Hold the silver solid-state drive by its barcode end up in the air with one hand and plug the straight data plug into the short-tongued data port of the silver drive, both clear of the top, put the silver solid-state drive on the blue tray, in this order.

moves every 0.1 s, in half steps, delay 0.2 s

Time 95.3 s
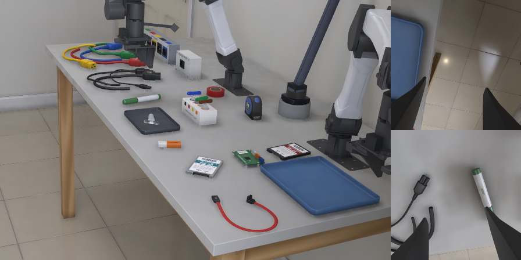C522 R470635712504600502542500409075 L614638523501600499542498409075

hold
L489500505500498500500
L474502512500494500500
L449504529500488500500
L424504543500482500500
L407504551500478500500
L402506553500476500500
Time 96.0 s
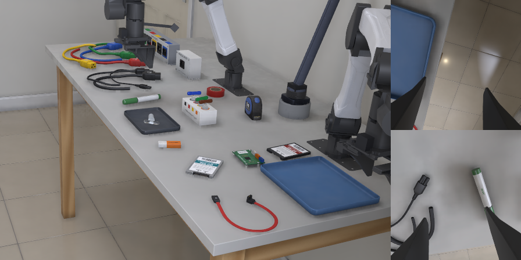C522 R470635712504600502542500409075 L608639527501600499547499412075

L400508553500476500500
L396508556500474500500
L394508556500474498500
L395508558500474498500
L397510560498476500500
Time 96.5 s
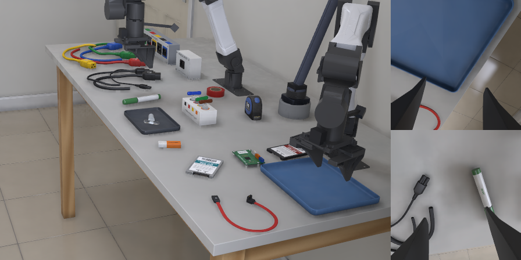C522 R470635712504600502542500409075 L583641539501600500564500423075

L400512561498476500500
L402512561500476500500
L400510561502476500500
L399512559502476500500
L396514556500476500500
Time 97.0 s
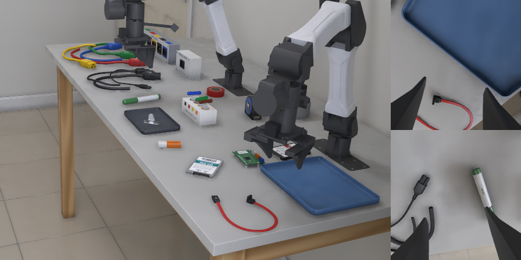C522 R470635712504600502542500409075 L559643553500600500578500437075

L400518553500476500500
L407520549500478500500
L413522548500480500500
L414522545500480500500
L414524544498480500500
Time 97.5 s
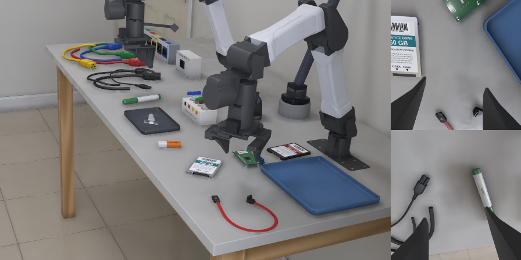C522 R470635712504600502542500409075 L536647566500600501588500453075

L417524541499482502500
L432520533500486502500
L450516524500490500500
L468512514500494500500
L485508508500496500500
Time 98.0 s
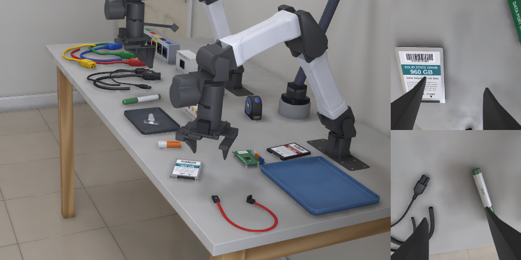C522 R470635712504600502542500409075 L518652575499600500594501466075

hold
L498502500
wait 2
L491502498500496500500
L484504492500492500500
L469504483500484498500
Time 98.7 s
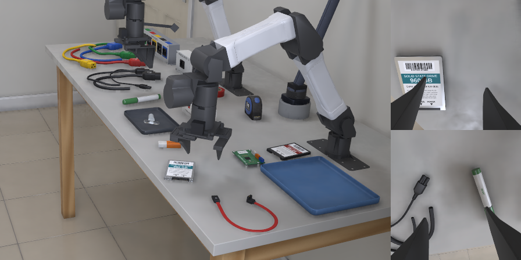C522 R470635712504600502542500409075 L516653576499600500595501469075

L453508476500476498500
L448508471500472498500
L454508472500474498500
L465506475500478498500
L477506481500484498500
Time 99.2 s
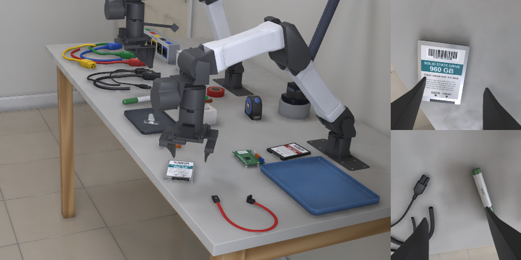C522 R470635712504600502542500409075 L506654572500600500599500484075

L487506489500490498500
hold
hold
L500504498
L500518500500504498500
L500530502499506496500
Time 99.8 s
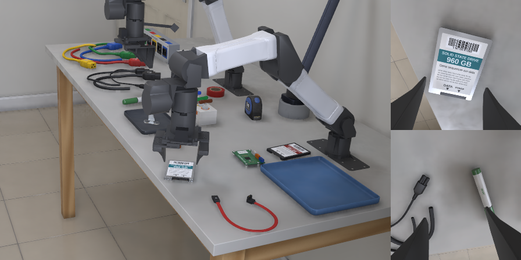C522 R470635712504600502542500409075 L502654569500600499600500493075

L503536503499506496500
L503536503
L503536503500502498500
L500530502
L500522502
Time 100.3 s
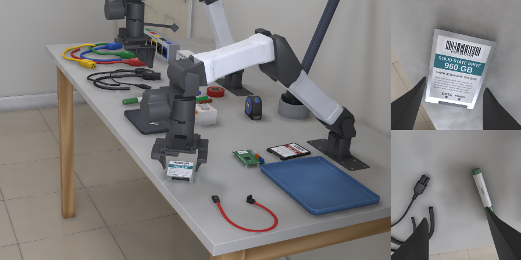C522 R470635712504600502542500409075 L502660569501600499600499490075

L500510502500502498485
hold
hold
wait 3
R510496481495500497467 L500494502
R521494458491500496500 L503476503500500500500
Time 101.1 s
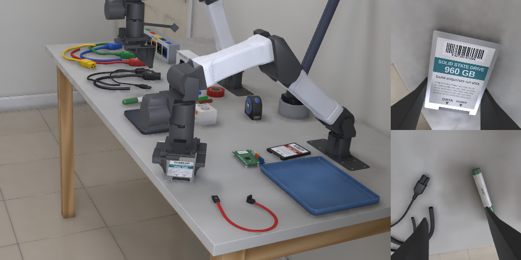C522 R470635712504600502542500409075 L502662569501600499599499490069

R536488429486500491500 L513448511504494501500
R549484406481500488500 L526428521509488502500
R556480392478500487500 L539420534515480504500
R559480387476500487500 L549426542520474507500
R559482387476500487500 L556440544522470507500
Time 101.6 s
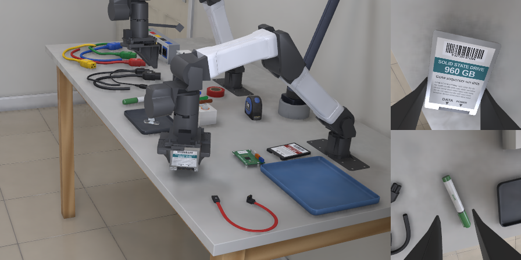C522 R477633698510599491542488410042 L505654572502600503600498495069

R559484387478500485500 L561448547524470506500
R559484385478500485500 L564454550524470505500
R558482383476500485500 L562458551524472505500
R560480383476500485500 L553462549522474505500
R558480383476500487500 L543468541517478504500
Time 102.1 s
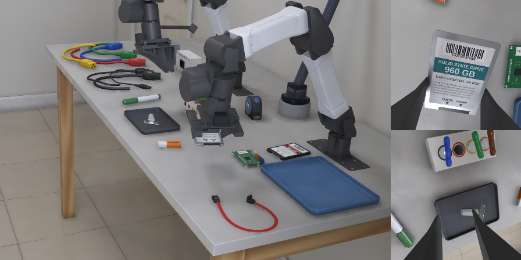C522 R490629674520595475540469414042 L517642581495598519599502516069

R560482383476500487500 L532474531513484503500
R561484385476500485500 L524480521509488504500
R562484382475500483500 L513488511507494502500
R558486383473500484500
R555492380471500482500
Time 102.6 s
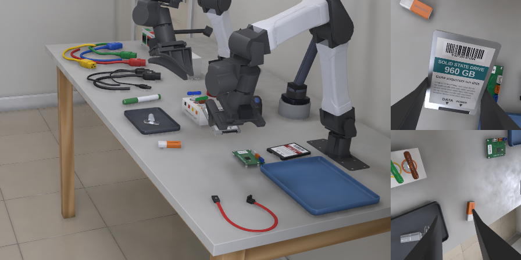C522 R505624644531584455534446423042 L527636590489595530595500532069

R552500383469500481500 L499494502
R543504391469500481500
R535504407471500482500
R529508433478500485500
R522512456485500489500
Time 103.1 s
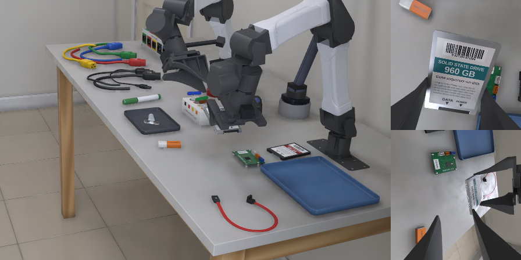C522 R517623617542565437525425439042 L528636590490595531595500532069

R515512476
hold
hold
hold
R505512495495498495488
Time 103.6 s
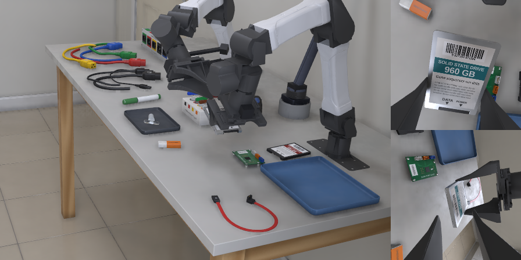C522 R520623610545557431520418446042 L528636590490595531595500532069

R503518489488500493500
R506526484479500489500
R504522483472500488494
R504514481470500489500
R503508477473500490500
R506508472482500494500
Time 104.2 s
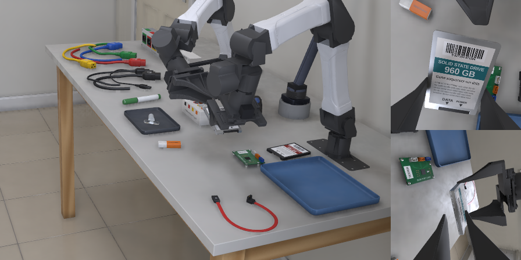C522 R520628607547548426516413454024 L528636590490595531595500532069

R507514468
R513524470
R516526471502498500476
R512518483
R506508490
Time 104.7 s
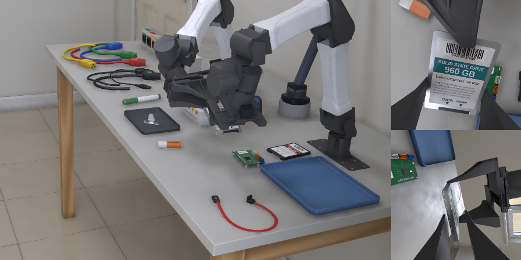C522 R522630600549533420511406468024 L528636590490595531595500532069

hold
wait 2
R503504495 L499494504503498503510
hold
L499494504
hold
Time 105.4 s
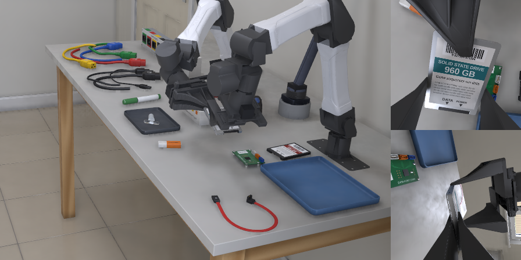C522 R523632598550534420511406467006 L528636590489595530595500533075

L502490493500500500500
L510484475500500498500
L517484444498502499500
L524494412495502497500
L519512392491504496500
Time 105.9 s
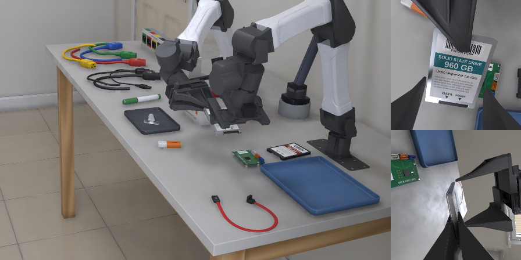C522 R523633598550534420511406467006 L529634589490595531595500533075

L503528384484508494500
L486540384478512493460
L478546384475512492460
L475548387473512490460
L473548387473512490481
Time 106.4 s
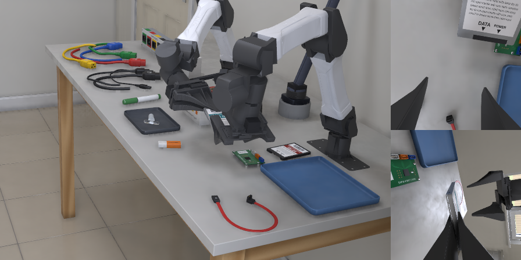C522 R523633598550534420511406467006 L530639562495598519596500527059

L478548400476510494500
L483552420482508494500
L489552447489506497500
L493548473
L497534488
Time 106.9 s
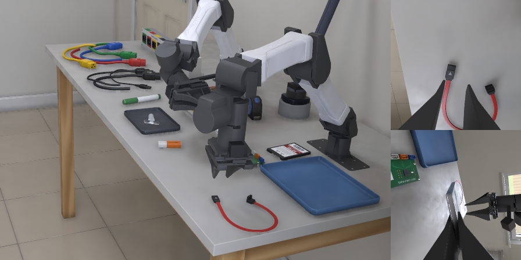C522 R523633598550534420511406467006 L524650539501600500598499519028

L499520496498500500500
hold
hold
hold
L500516500500500498500
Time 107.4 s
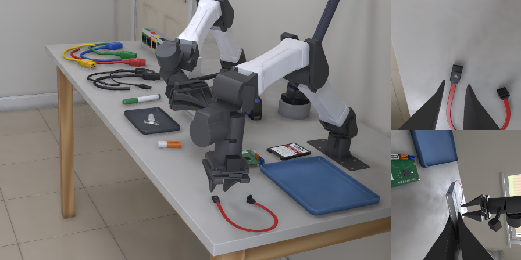C522 R523633598550534420511406467006 L523655537501600498598500518028

L499528502501500498496
L500532502501498498500
L500532502
L502530501
L500526502
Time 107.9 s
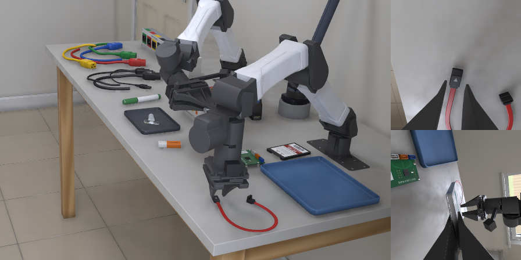C522 R523633598550534420511406467006 L523659537501600499598499518024

L499520502
hold
L500510502501500498476
hold
hold
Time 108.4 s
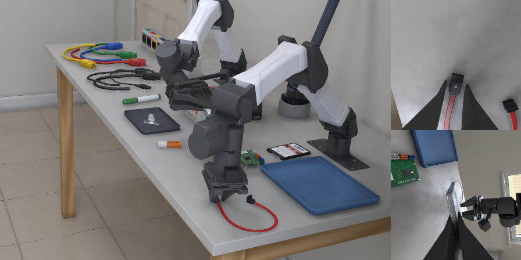C522 R523633598550534420511406467006 L523662537501600499598499519024

hold
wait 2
R499504494 L500492500500500500500
R492506492 L500472502
R491506490 L499452523507496502500
R487502491 L501438545516492506500
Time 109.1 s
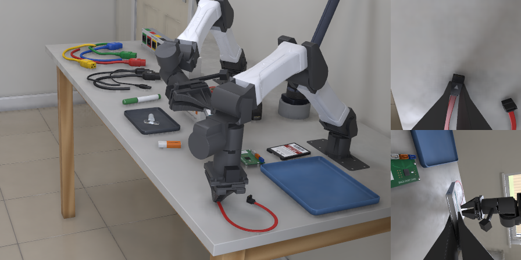C522 R522633598550534420511406467006 L523661537502600499598499519013

R481500490 L503440571525488510500
R473500490 L503452588530484513500
R470500489 L505466596531484511500
R473502490 L504474592531486509500
R479502491498498500500 L501478580524488506500
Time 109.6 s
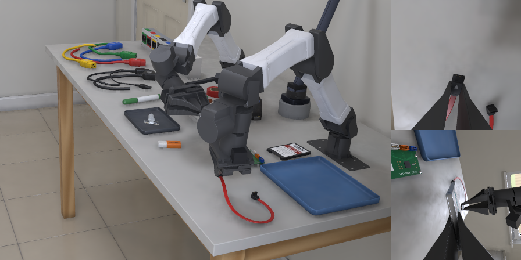C522 R519635596549535420511407466006 L524651550496599514597500526013

R484500494 L497480564518492506500
R488500495 L492480551
R488498495 L491484537
L494488524
hold
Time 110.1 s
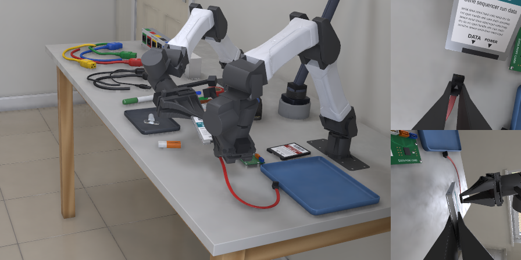C522 R514637594549535421511407466006 L523646568489594531594500533013

R498494500
hold
hold
hold
hold
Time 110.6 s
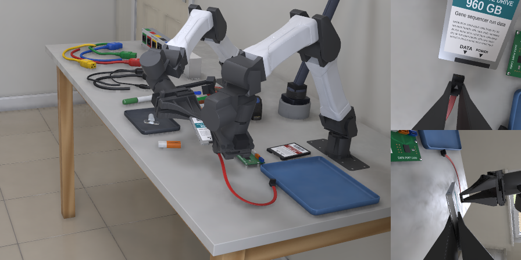C522 R513637594549535420512407466006 L523646570490594531594499533013

hold
hold
hold
hold
hold
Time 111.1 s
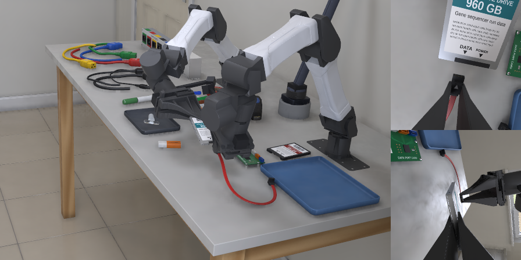C522 R513637594549535420512407466006 L523646570490594531594499533013

hold
hold
hold
hold
hold
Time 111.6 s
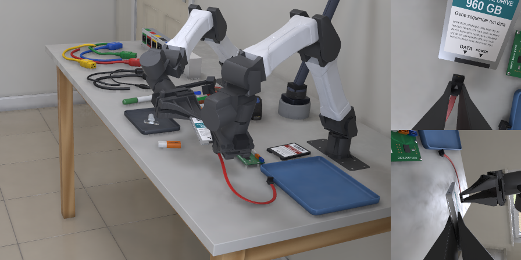C522 R513637594549535420512407466006 L523646570490594531594499533013

hold
hold
hold
hold
hold
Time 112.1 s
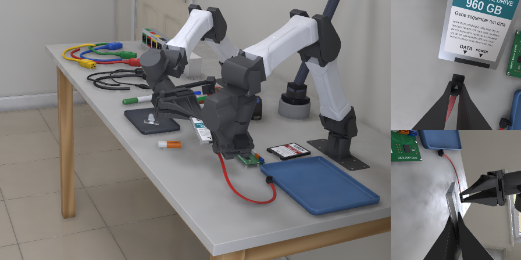C522 R513637594549535420512407466006 L523646570490594531594499533013

hold
hold
hold
hold
hold
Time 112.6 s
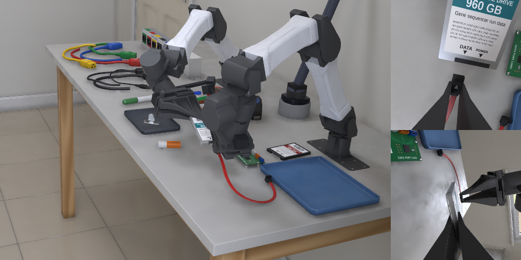C522 R513637594549535420512407466006 L523646570490594531594499533013

hold
hold
hold
hold
hold
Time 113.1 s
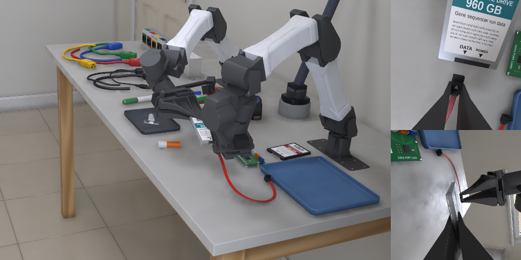C522 R513637594549535420512407466006 L523646570490594531594499533013

hold
hold
hold
hold
hold
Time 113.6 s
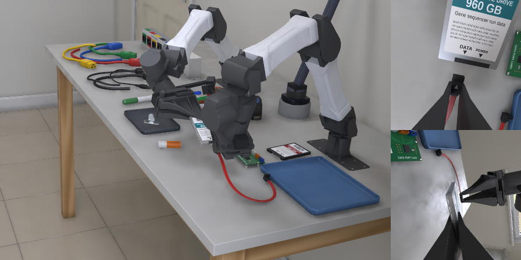C522 R513637594549535420512407466006 L523646570490594531594499533013

hold
hold
hold
hold
hold
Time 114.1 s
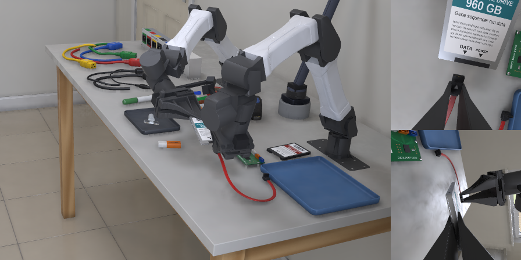C522 R513637594549535420512407466006 L523646570490594531594499533013

hold
hold
L494498510
L492500518499498502500
L493498522499500504500
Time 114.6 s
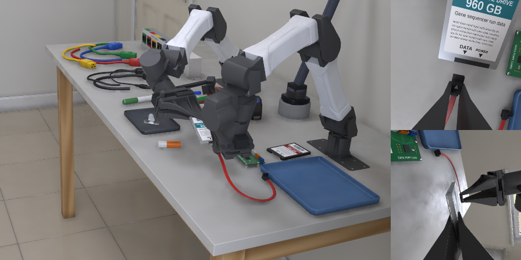C522 R513637594549535420512407466006 L523646570489594531594500533013

L493496520499500504500
hold
hold
hold
L497494505
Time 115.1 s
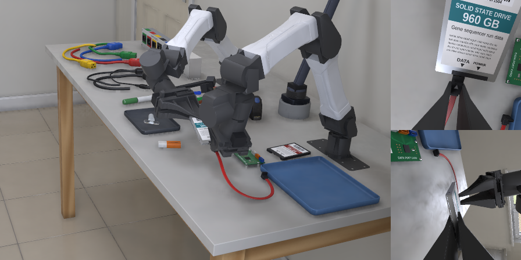C522 R513637594549535421512407466006 L522646573488595530594501533013

hold
hold
hold
hold
hold
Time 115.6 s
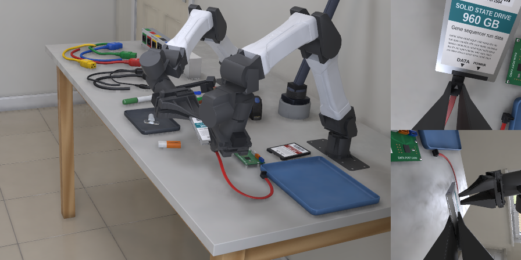C522 R513637594549535421511407466006 L522646573488595530594501533013

hold
R507500496498498500500 L494488516504500501500
R517506492500498502500 L491482531509502502500
R524514488 L486474551514504505500
R537526481503498503500 L481464573520508507500
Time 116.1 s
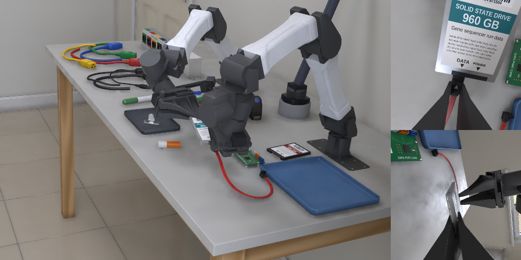C522 R514637594550535421512407466006 L522646574489595531594500534013

R552540475503496505500 L476450596530510511500
R567552471506494507500 L473436620538512513500
R581564468508494506500 L470424639545514514500
R592576465508494506500 L468412656553516516500
R600582463510492508500 L466404667558518517500
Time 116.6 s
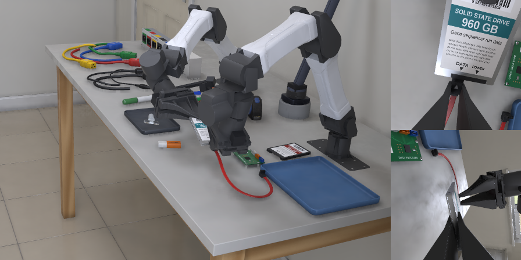C522 R515638594550536421512407465006 L521645575489594531594501533013

R606588462 L467396677564518517500
R610590461 L466392681566518519500
R607588460 L467394679566516519500
R589572466508494508500 L471410653558514517500
R568552473506496507500 L476428623546510513500
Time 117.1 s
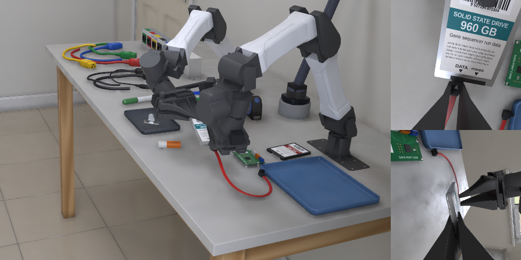C522 R515638593550536421512407465006 L521646576489595530595501532013

R547534480503496505500 L481444591536506512500
R526514490501498504500 L487462559525504508500
R505494497499500502500 L495478524514500507500
R487476505496502501500 L502494493503496503500
R478466510494502499500 L508504473498494500500
R470458511 L511508462493492498500
R476458510 L511510462
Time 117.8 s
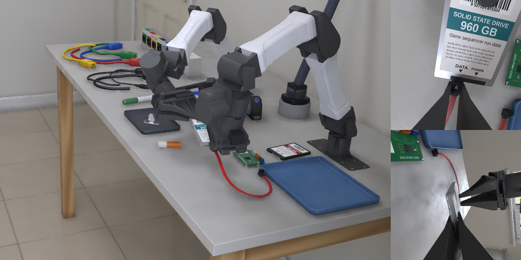C522 R514638594550536421511407465006 L521647574491596527594500533013

L510510465491494498500
R476458510492502500500
hold
hold
hold
